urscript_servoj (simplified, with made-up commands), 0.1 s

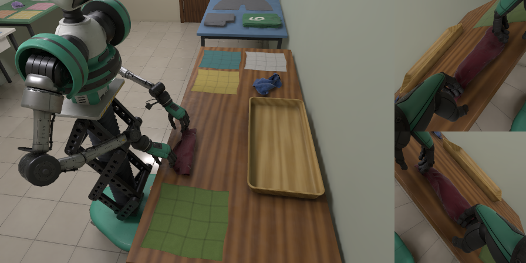R joints -7 45 -51 121 -11 -51 53, 281 -97 803, 4 1 -100, 95 32 4, 30, tips 15 25 125, 21 69 125, 4 69 125, -13 70 122, -28 72 110. L joints -28 24 -20 121 2 -46 12, 295 130 805, 4 -1 -100, -94 34 -4, 30, tips 15 -25 124, 21 -69 125, 4 -69 125, -13 -70 122, -28 -72 109. Torso joints 380. Base. Camera 575 -858 1680, -14 74 -66, 99 15 -3
right: servoj([-0.1256, 0.7794, -0.8827, 2.1062, -0.1934, -0.8944, 0.9165])
right: rq_move(176)
right: set_thumb([0.015, 0.025, 0.125])
right: set_index([0.021, 0.069, 0.125])
right: set_middle([0.004, 0.069, 0.125])
right: set_ring([-0.013, 0.070, 0.122])
right: set_little([-0.028, 0.072, 0.110])
left: servoj([-0.4898, 0.4217, -0.3449, 2.1093, 0.0400, -0.8106, 0.2029])
left: rq_move(176)
left: set_thumb([0.015, -0.025, 0.124])
left: set_index([0.021, -0.069, 0.125])
left: set_middle([0.004, -0.069, 0.125])
left: set_ring([-0.013, -0.070, 0.122])
left: set_little([-0.028, -0.072, 0.109])
set_torso([0.380])
set_base([0.000, 0.000, 0.0000])

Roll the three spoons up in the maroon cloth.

right: servoj([-0.1279, 0.7793, -0.8759, 2.1225, -0.1920, -0.9150, 0.9204])
right: rq_move(167)
right: set_thumb([0.015, 0.023, 0.125])
right: set_index([0.021, 0.071, 0.125])
right: set_middle([0.004, 0.071, 0.125])
right: set_ring([-0.013, 0.072, 0.122])
right: set_little([-0.028, 0.074, 0.110])
left: servoj([-0.4972, 0.4097, -0.3401, 2.1244, 0.0240, -0.8261, 0.2128])
left: rq_move(165)
left: set_thumb([0.015, -0.023, 0.124])
left: set_index([0.021, -0.071, 0.125])
left: set_middle([0.004, -0.071, 0.125])
left: set_ring([-0.013, -0.072, 0.122])
left: set_little([-0.028, -0.073, 0.109])
set_base([0.000, 0.000, 0.0001])
